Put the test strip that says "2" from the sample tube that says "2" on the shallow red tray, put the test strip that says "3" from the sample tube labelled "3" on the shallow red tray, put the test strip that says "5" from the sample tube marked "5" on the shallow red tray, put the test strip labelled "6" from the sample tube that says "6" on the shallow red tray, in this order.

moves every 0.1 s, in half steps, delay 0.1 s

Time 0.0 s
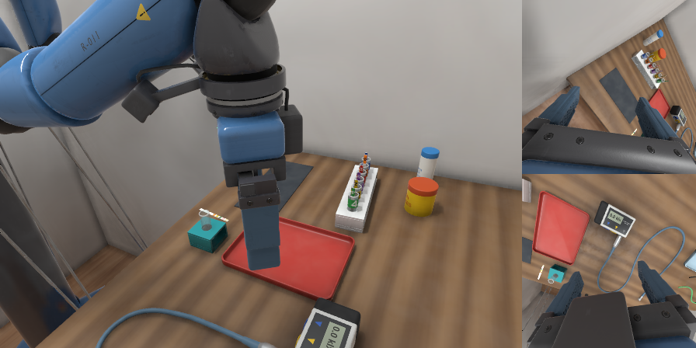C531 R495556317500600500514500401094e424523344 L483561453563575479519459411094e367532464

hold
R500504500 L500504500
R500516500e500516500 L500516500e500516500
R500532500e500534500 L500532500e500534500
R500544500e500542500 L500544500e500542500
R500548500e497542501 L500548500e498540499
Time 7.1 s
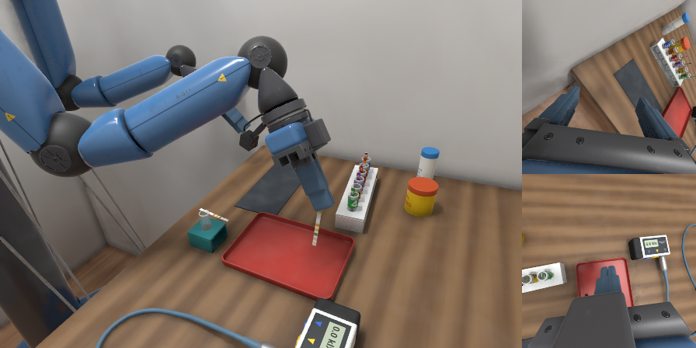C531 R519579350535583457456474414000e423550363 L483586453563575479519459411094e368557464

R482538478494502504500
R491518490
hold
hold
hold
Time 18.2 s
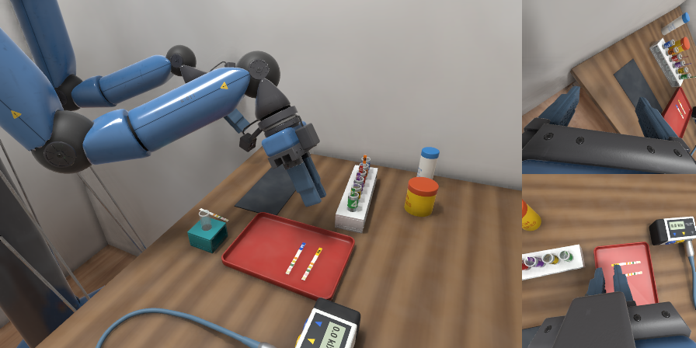C531 R520582367539584463456482412018e422550367 L483586453563575479519459411094e368557464

R576490576516496487500
R577502574515494489500
R569502567512496490500
R551502551510496491500
R533502536508496495500
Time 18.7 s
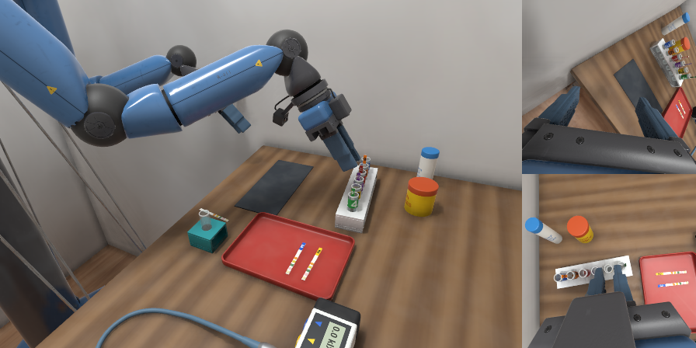C531 R539578387550584476458499409018e435542374 L483586453563575479519459411094e368557464

R515500516
R505498504501500498500
R500502500
hold
hold
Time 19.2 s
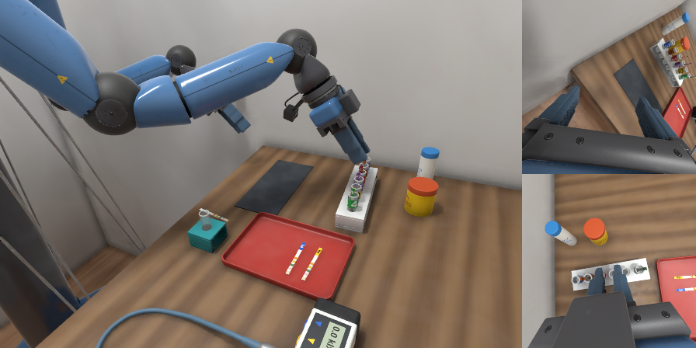C531 R544578391552583480460503409018e439539376 L483586453563575479519459411094e368557464

hold
R498510493
R496520488
R498526489
R503528493
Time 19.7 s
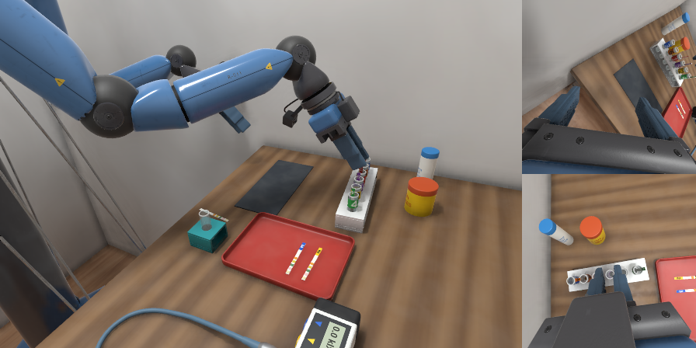C531 R543581390552583480460503409018e438540375 L483586453563575479519459411094e368557464

R504526495
R503520497500500500482
R503514499
R502508501
hold
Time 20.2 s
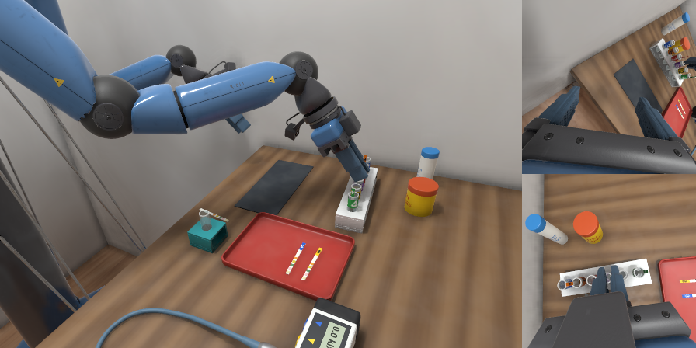C531 R544587389552583480460503409003e438540375 L483586453563575479519459411094e368557464

hold
hold
hold
hold
R500482500
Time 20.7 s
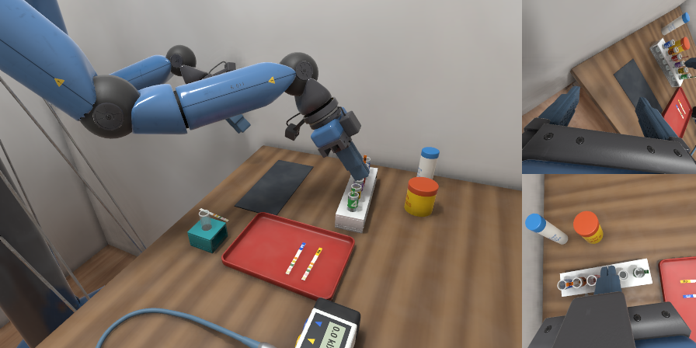C531 R544587389552583480460503409000e438540375 L483586453563575479519459411094e368557464

R500460500
R500438500
R499424497
R491418490497500503500
R477422481491502507500
